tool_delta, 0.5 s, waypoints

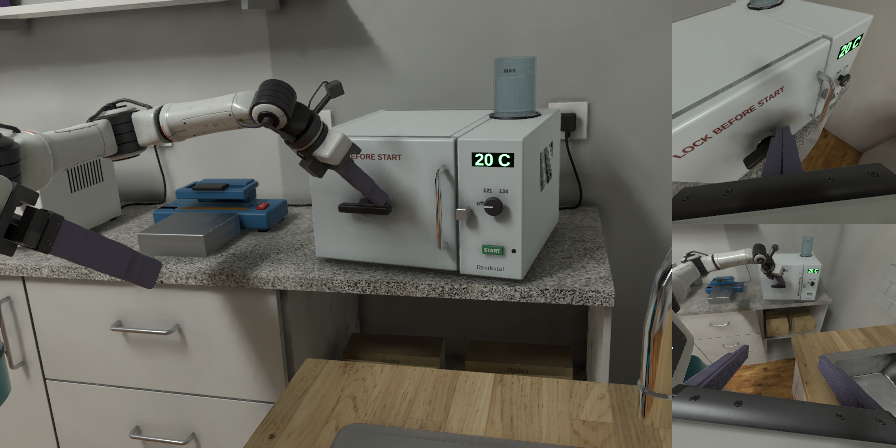R -228 174 560, 36 57 74, 86 12 -50, 128. L 54 294 1164, 61 70 36, 52 -1 -86, 0. Camera 445, -2 28 96, 100 7 0

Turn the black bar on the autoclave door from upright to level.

R500500500 L490513424500501500555
